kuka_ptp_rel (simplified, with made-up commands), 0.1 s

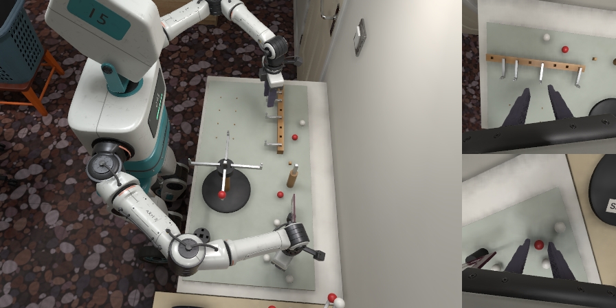R joints 86 44 -101 65 -86 76 -128, 565 -354 32, -1 0 -100, -51 -86 0, 44. L joints 100 43 -99 92 -82 87 -117, 500 223 157, 0 -1 -100, 25 -97 1, 44. Torso joints 381. Base. Camera 414 -648 1235, -4 50 -87, 100 6 0

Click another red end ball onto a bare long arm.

R: GRIP(3.7)
